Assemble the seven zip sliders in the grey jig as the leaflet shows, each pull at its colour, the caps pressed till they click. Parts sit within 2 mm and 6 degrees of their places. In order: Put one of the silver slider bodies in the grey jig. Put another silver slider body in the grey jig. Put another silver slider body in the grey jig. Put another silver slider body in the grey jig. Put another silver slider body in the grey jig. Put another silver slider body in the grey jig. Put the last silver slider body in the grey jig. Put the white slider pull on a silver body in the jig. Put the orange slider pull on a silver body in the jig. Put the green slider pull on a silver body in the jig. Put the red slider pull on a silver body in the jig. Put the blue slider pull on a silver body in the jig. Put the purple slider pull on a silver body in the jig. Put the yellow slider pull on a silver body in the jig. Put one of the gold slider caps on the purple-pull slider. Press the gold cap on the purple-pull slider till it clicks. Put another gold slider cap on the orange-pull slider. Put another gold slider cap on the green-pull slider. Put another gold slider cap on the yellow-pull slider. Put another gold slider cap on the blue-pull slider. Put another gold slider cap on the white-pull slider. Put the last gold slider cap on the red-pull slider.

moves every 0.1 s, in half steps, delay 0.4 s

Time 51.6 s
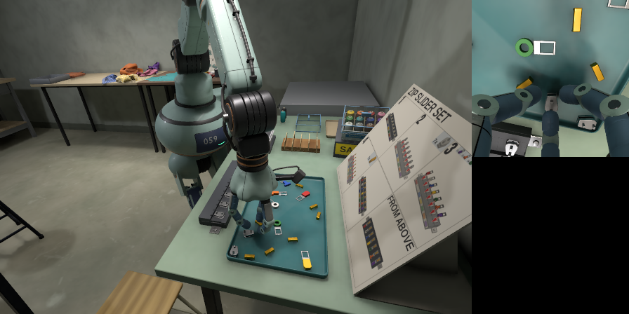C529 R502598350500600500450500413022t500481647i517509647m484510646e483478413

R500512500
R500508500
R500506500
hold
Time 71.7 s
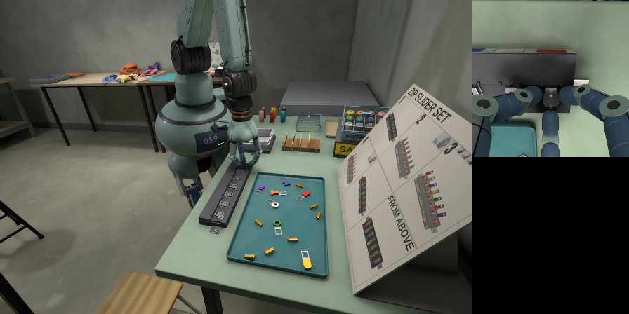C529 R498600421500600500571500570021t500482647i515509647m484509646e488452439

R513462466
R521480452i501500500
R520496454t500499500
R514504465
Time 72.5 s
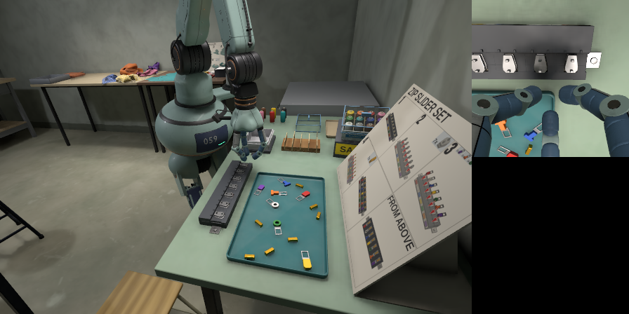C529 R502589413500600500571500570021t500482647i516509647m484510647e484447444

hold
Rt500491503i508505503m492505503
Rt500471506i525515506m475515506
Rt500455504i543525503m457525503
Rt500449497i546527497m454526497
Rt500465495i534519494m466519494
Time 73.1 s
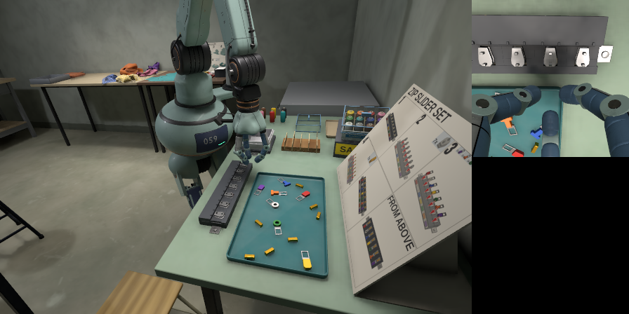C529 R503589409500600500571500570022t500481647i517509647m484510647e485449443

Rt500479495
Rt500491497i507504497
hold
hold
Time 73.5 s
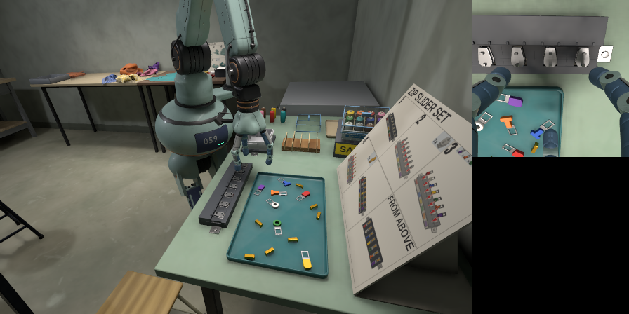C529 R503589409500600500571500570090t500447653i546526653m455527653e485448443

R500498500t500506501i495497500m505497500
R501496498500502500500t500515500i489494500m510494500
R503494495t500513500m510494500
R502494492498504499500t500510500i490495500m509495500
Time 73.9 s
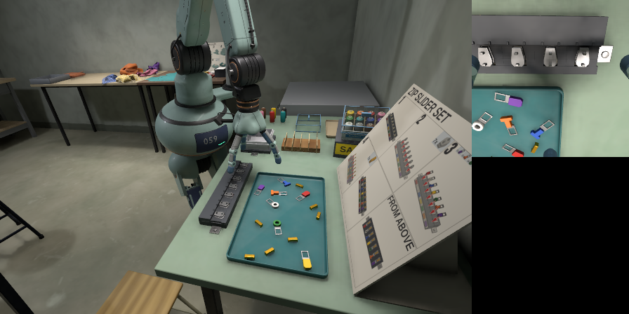C529 R503589409500600500571500570142t500417646i571541647m429541647e485448443

R503494490498508499500t500506500i490494500m509495500
R505494487500508500500t500505500i490494500m510495500
R507496483500510500500t500505500i490494500m509495500
R507496483500512500500t500506500i490494500m509495500
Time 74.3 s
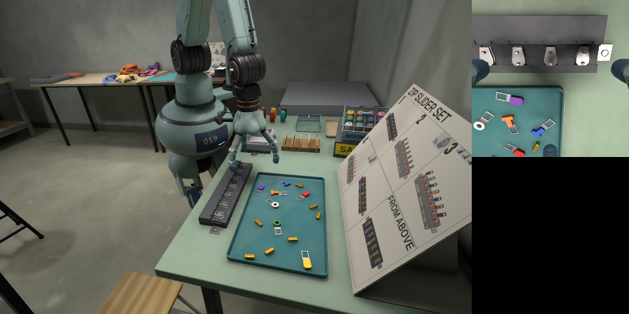C529 R503589409500600500572500569126t500429647i562535647m438535647e485448443

R507496479500512500500t500507500i490494500m510494500
R508496477500514500500t500508500i490494500m510494500
R509498475500516500500t500509500i490494495m510494498
R511498472500516500500t500509500i490494491m510494493
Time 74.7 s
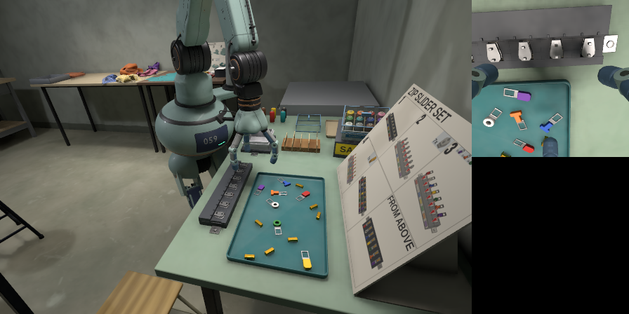C529 R504587406500600499576500565105t500436647i551529647m449530647e484448443

R512500470500518500500t500509500i489494487m510494489
R512500468500520500500t500510498i490494490m510494488
R513500466500522500500t500512492i490495494m510495492
R514500465500522500500t500512489i491495498m509495496
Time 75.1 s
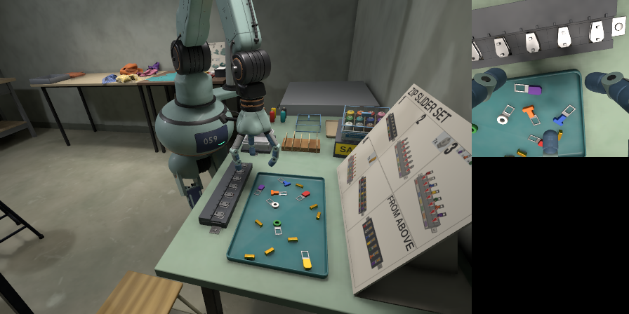C529 R506587401500600499583500556081t500445647i539522646m460523647e485449441

R516500461500524500500t500512488i495497499m509495498
R515500458498526499500t500510492i495497499m505497499
R515502458498524499500t500508497i496498500m505497500
R514504460500524500500t500506499m503498500
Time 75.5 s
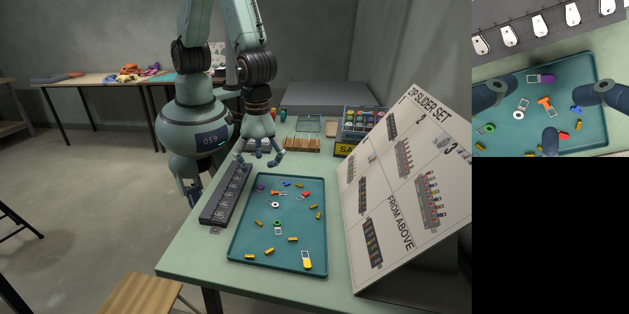C529 R508586395500600500589500545056t500456646i527516634m471516635e486452438

R515506463500522500500t500505500
R513510466498520499500t500505500
R510514469498518499500t500503499i499499499m501499499
R508518472500516500500t500504499i497498498m503498498
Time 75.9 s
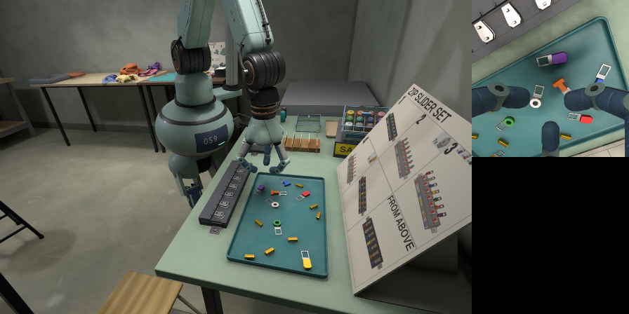C529 R512586386500600500596500528034t500471633i520512632m480512633e487456434

R508520477500514500500t500501499i499499499m501499499
R508522481500512500500t500502499i497498498m503498498
R505524487498508499500t500501501i502501501m498501501
R502524492498504499500
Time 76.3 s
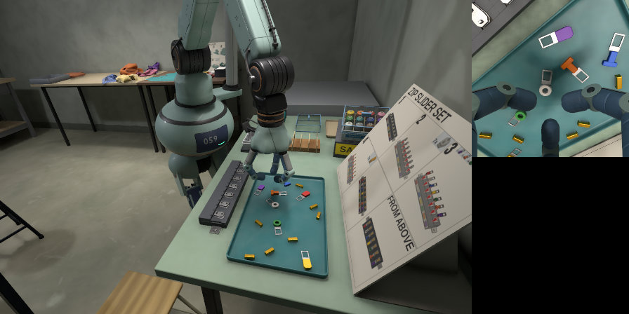C529 R515588379500600500599500512026t500477633i517510633m483510633e489461430

R502524496500502500500
R501522498
R500520500
R500520500
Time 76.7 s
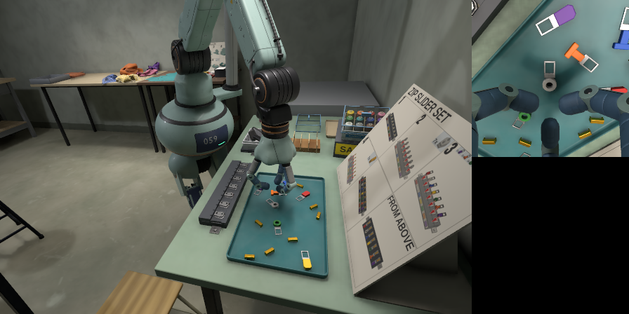C529 R516593373500600500600500501021t500480632i515509631m485509631e491466426

R500518500
R500514500
R500512500
R500510500
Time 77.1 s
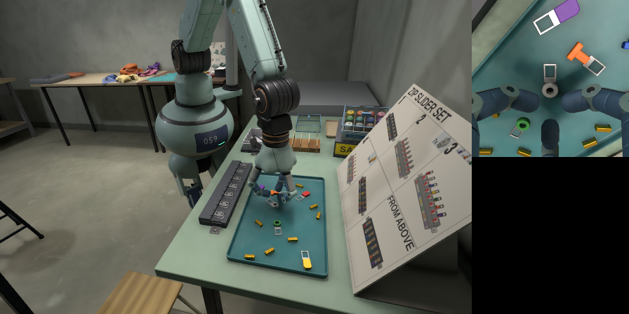C529 R516598373500600500600500501024t500480633i517510632m483510632e492469423

R500510500
R500506500
R500504500
hold
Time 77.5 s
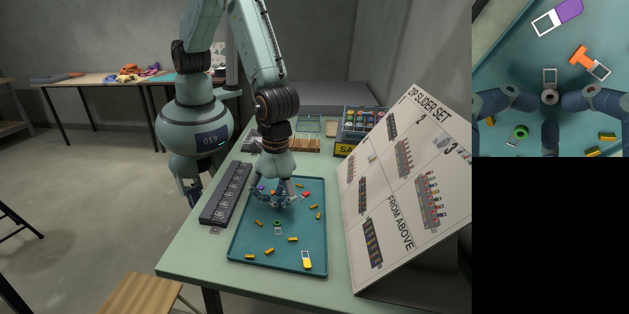C529 R516602373500600500600500501024t500480633i517510632m483510632e493471422

R500500500
hold
hold
R500508500
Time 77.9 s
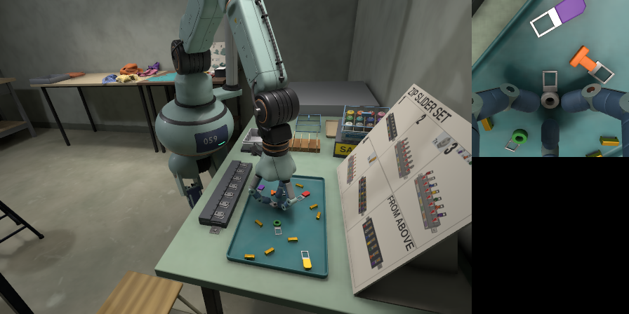C529 R516603373500600500600500501024t500480633i517510632m483510632e493472421

R500516500
R500516500
R500514500t500505499i496498500m504498500
R500510500t500505499
R500506500t500505500i496498500
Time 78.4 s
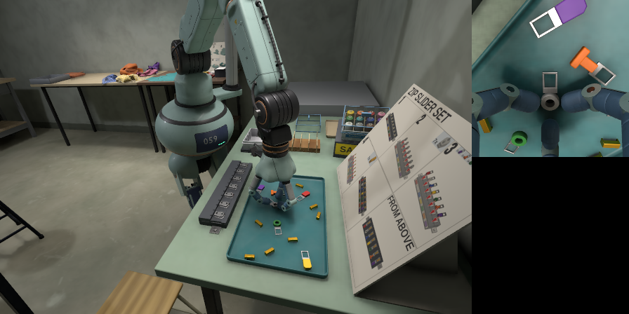C529 R516604373500600500600500501024t500480633i517510632m483510632e493473421

Rt500504500i496497500m504498500
Rt500499500i499499500m501500500
Rt500501498i497498498m503498498
Ri496498497
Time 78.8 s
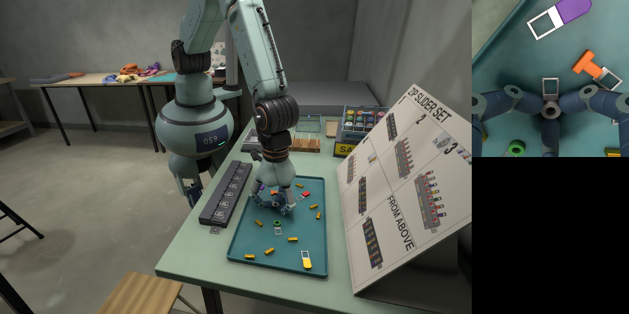C529 R516607373500600500600500501018t500484632i515509632m485509632e494475420

R500500500t500503499i496497498m504498498
R500498500t500503499
R499488502500502500500m503499499
R498478504500506500500
R492466511500518500500
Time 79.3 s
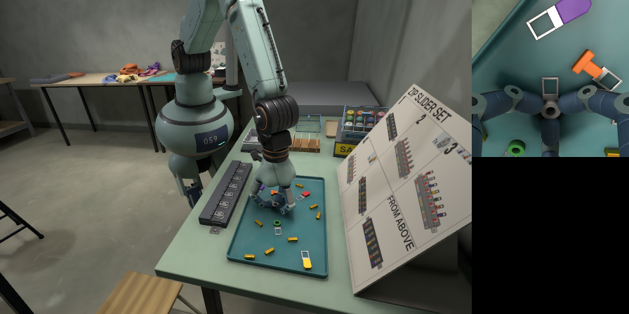C529 R517607373500600500600500501016t500484632i514508632m487507632e494475420

R484458521500536500500
R476460532500556500500
R468468542500572500500
R463480553500586500500
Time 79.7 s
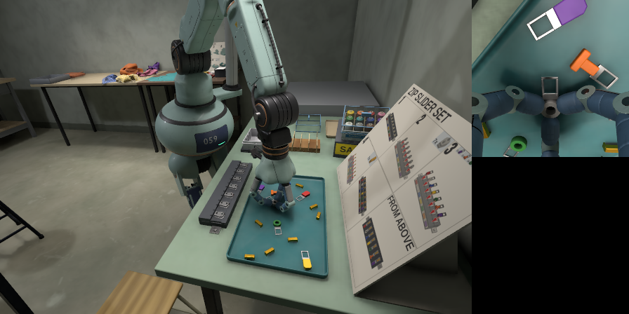C529 R516605373500600500600500498015t500485632i514508632m487507632e493473421

R458488557500598500500
R456494561502602501500
R456498561502602501500
R455500562500604500500
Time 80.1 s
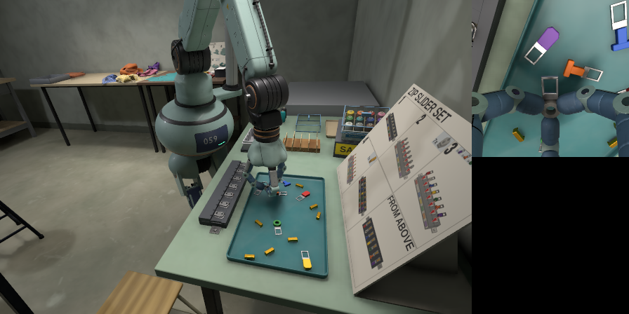C529 R511597380500600499592500460015t500485632i514508632m487507632e489463427

R456500561500602500500
R458502557503598499500
R462502550503588499500
R467506546502580501500
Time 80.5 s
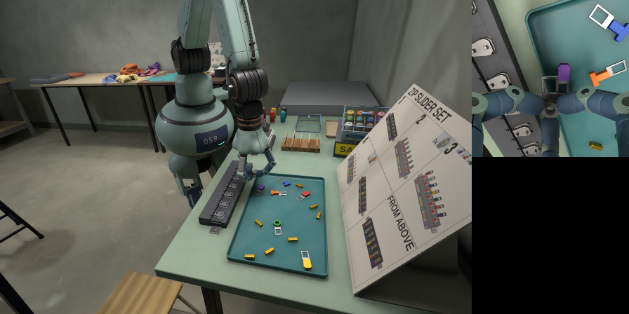C529 R502595393500600499539499408015t500485632i514508632m487507632e485456433

R472506540501568503500
R479510532500552500500
R483512523500540500500
R488516514502526501500m502498498
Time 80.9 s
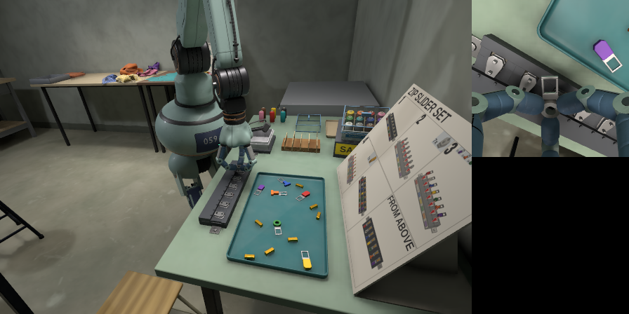C529 R493595406501600500468500405015t500485632i514508632m487507632e482452436

R494518506500512500500
R499512502
hold
hold
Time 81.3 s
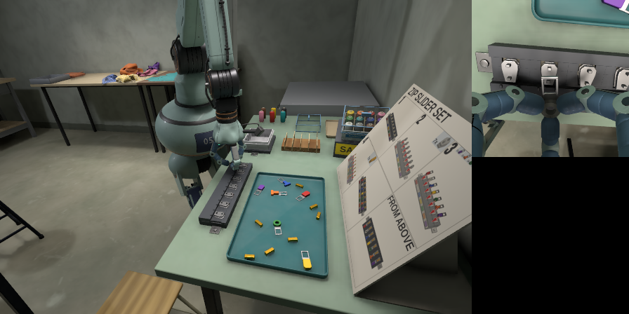C529 R488597413500600500431500427015t500485632i514508632m487507632e480451437

R500504500500502500500
R500508500500504500500
R500508500
R500508500
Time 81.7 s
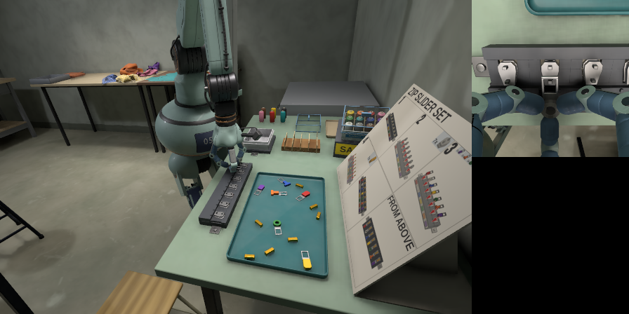C529 R487600414500600500428500431014t500485632i513508632m487507632e481453435

R502506501
R502504501t500502499i498498498m502499499
Rt500501500i499499500m501500500
Rt500498501i501500500m499500500
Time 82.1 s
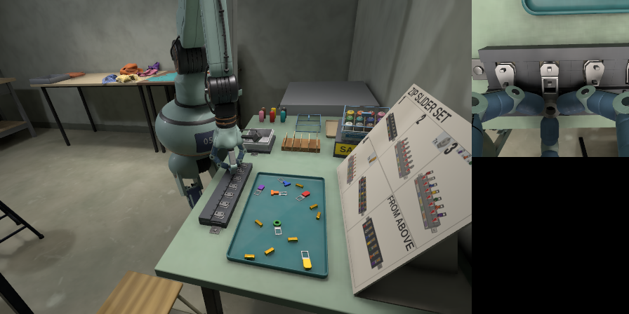C529 R487601414500600500426500432014t500485632i513508632m487507632e481454434

Rt500496501i503501500m497501500
hold
hold
hold
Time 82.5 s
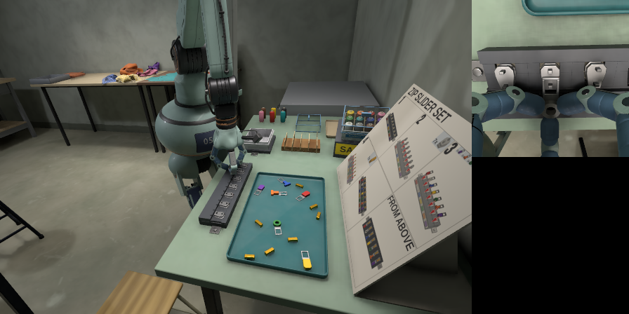C529 R488602414500600500426500432015t500485632i513508633m486507632e482454433

Rt500498501
Rt500497501i501500500
hold
Rt500497502
R500500500t500497502i502500501m500501500
R500492500t500497502
R501482498t500497502i502500500
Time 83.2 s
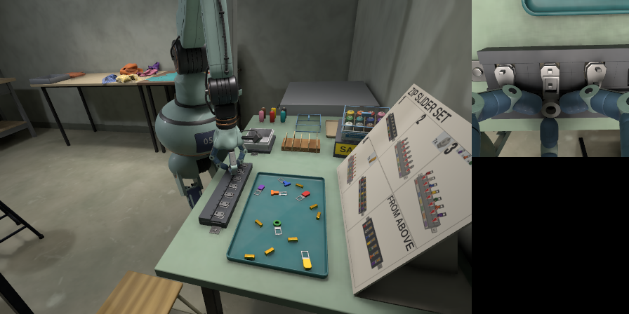C529 R488602414500600500426500432021t500482631i516510632m484508632e482454433

R514474487500496500500t500500501m499500500
R531474471500492500500t500501500m499501500
R549482456500490500500t500501499i500501500
R562492443500488500500
R572498434500486500500i499500500
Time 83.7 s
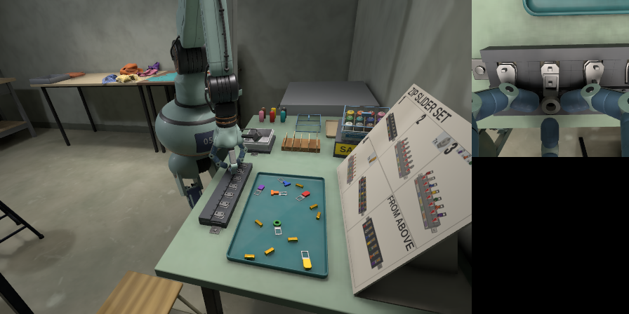C529 R488600414500600500426500432024t500479633i517510633m484509632e481453435

R575500431500484500500
R567506438500488500500
R558512447498490499500
R548522457498492499500
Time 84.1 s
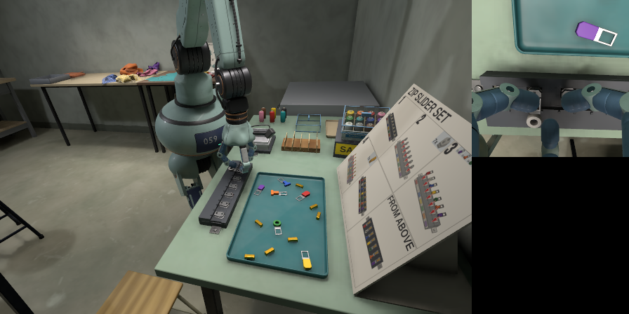C529 R497596405500600500432500427024t500480633i518510632m483510632e484453436

R534528470498494499500
R519528481
R509524491
R504514497
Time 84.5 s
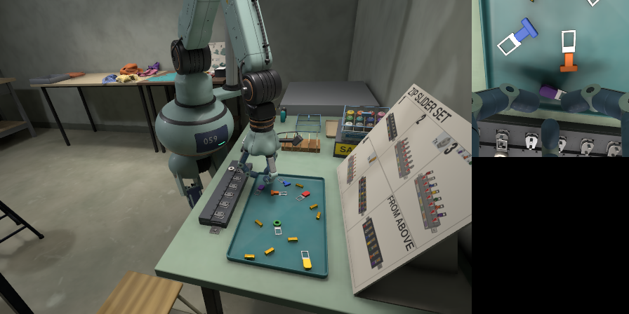C529 R512597391500600500439500421024t500480632i517510632m483510632e491460431

hold
hold
R500508500
R500516500
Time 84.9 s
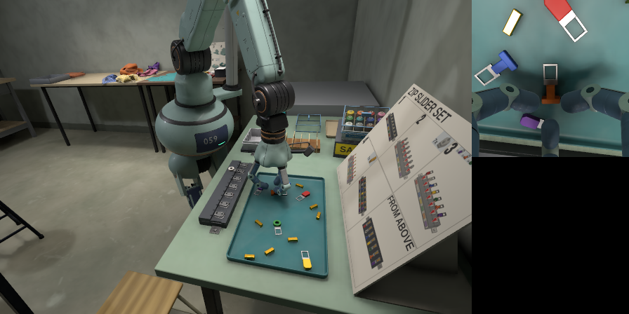C529 R517603386500600500441499419024t500480632i517510632m483510632e494466427

R500516500
R500514500t500505500i496498500m504498500
R498510499
Ri496498500m504498500
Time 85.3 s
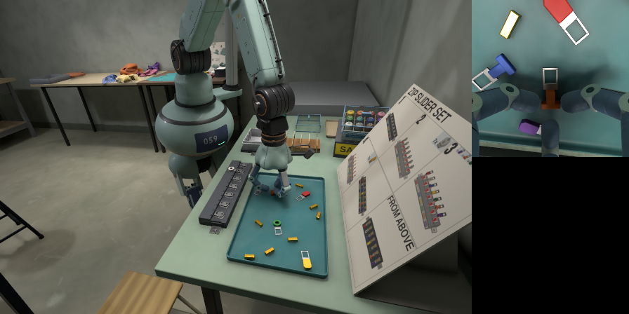C529 R517604386500600499441499419024t500480632i517510632m483510632e495467426

R500502500t500504500i496498500m504498500
Rt500504500i496497500m504498500
Ri496497500m504498500
Rt500499500i500499500m501499500
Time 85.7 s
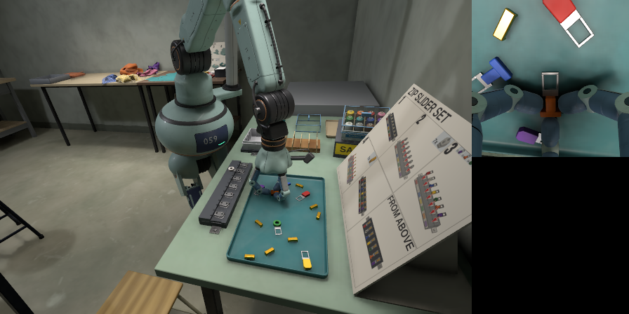C529 R517607386500600499441499419017t500484632i514508632m486508632e495469425

R500500500t500501498i497498497m503498497
R500498500
R500490500
R496478498i497499498
R484462496m502499499
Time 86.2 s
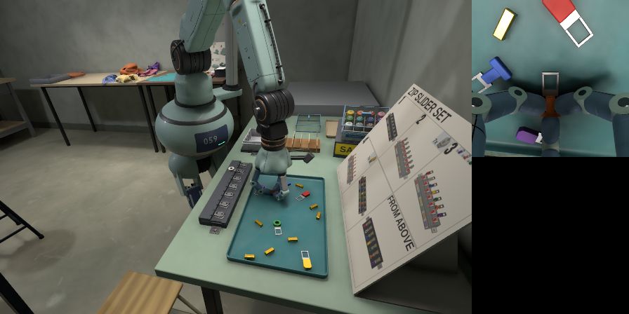C529 R517607386500600499441499419011t500487633i511507633m488507633e495469425

R470454493502504501500
R441458487502508501500
R415466477500510500500
R394480473500514500500
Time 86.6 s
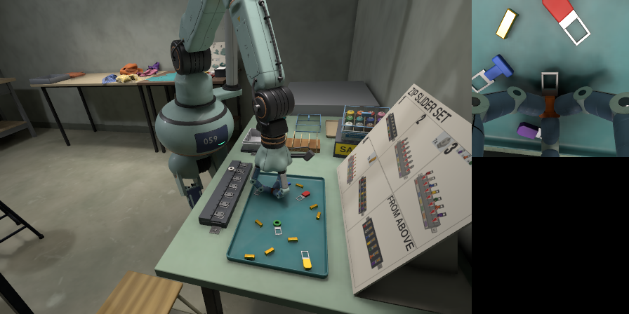C529 R517605386500600499441499419011t500486632i511506632m489506632e494467426

R390494473502514501500
R398502475502514501500
R415506477499512502500
R431510481499510502500
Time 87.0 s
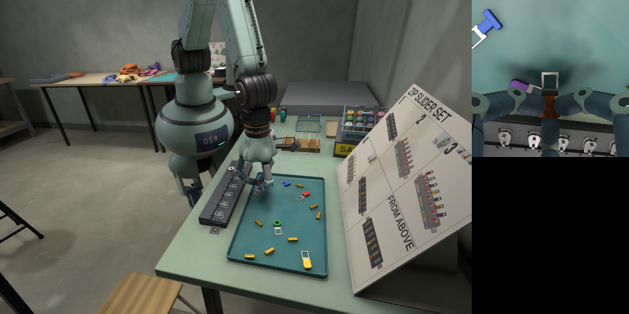C529 R504596383500600499437500422011t500486632i511506632m488507632e486460428

R446514487500508500500
R470518493
R490520497
R498514499499500502500
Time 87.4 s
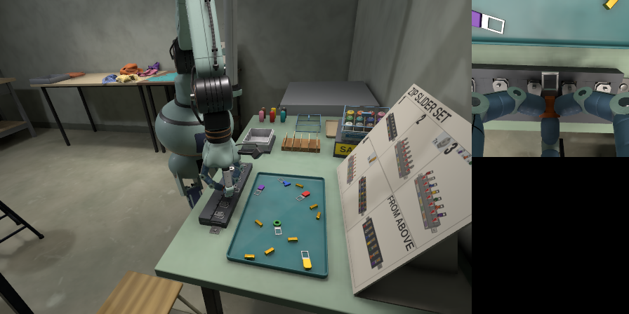C529 R483595378500600500430500429011t500486632i511506632m488507632e475460425

hold
hold
hold
R499502497500498500500
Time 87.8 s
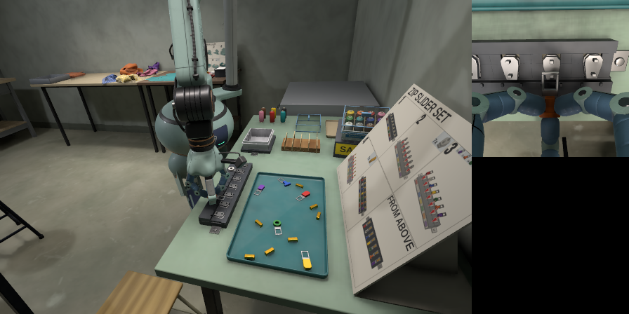C529 R475599376501600500427500432011t500486632i511506632m488507632e471462421

R499506497500496500500
R499510497
R500510500
R500506500
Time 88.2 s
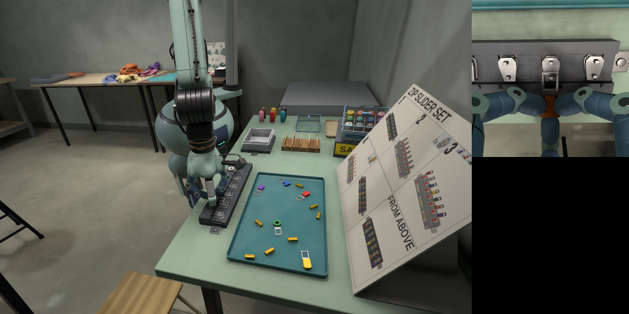C529 R475600376500600500427500431011t500486632i511506632m488507632e471463421

Ri498499499
R500502500t500501500i499500500m501500500
Rt500499500i501501500m499501500
Rt500496500i503502500m497502500
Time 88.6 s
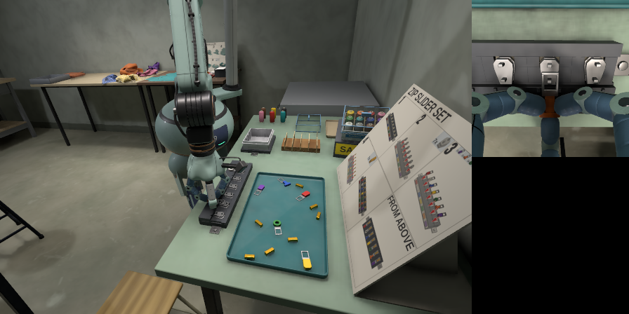C529 R475602376500600500428500430011t500486632i511506632m488507632e471464420

Rt500495500i504502500m496502500
Rt500497500
Rt500498500
Ri502501500
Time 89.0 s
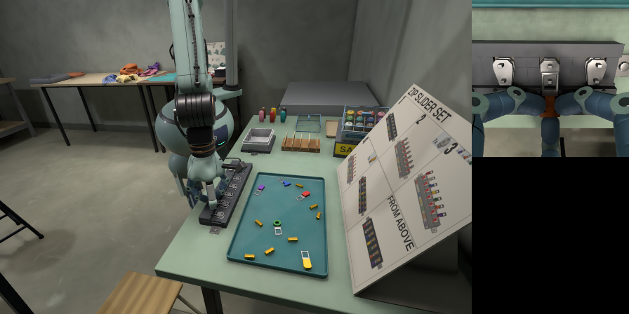C529 R475602376500600500428500430012t500486632i512507632m488507632e471464420

hold
Rt500500501
Rt500500501
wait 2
R500488500t500499500i501501500m499501500
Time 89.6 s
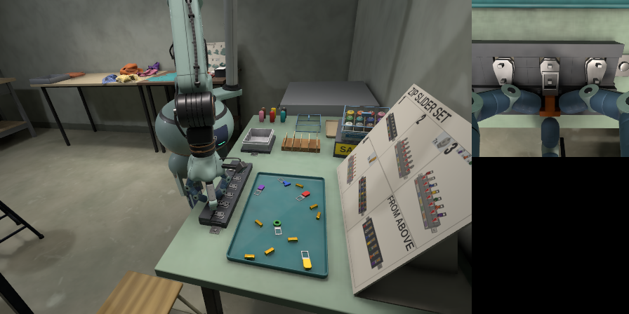C529 R475602376500600500428500430021t500481632i516509632m484509632e471464420

R504476497500502500500
R524472490500520500500
R544476481502542501500
R569484469502562501500
R584494461500576500500
R593500457497586501500
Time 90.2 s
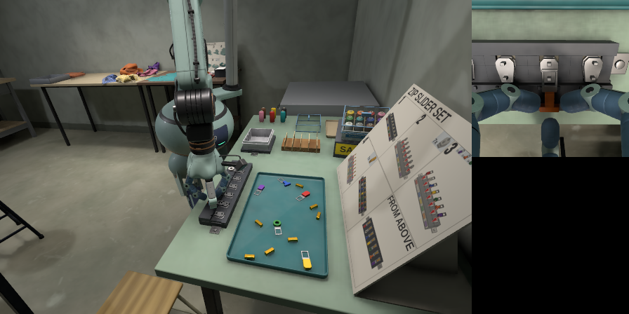C529 R475599375500600499428500431023t500481633i517510632m484510632e471462421

R596500456498592499500
R587506460498586499500
R576512464500576500500
R561520471498562499500
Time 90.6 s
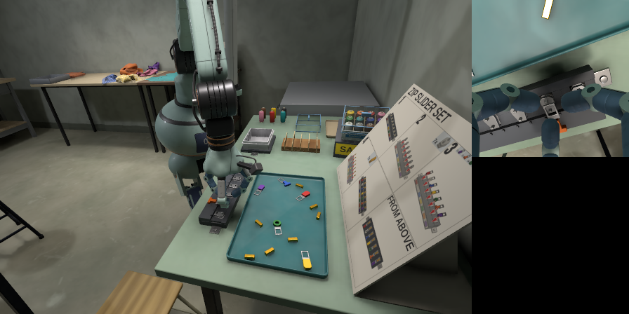C529 R489596369500600500405500468024t500480633i517510632m483510632e478464421

R547526480498546499500
R530528486498530499500
R514526494498514499500
R504516497
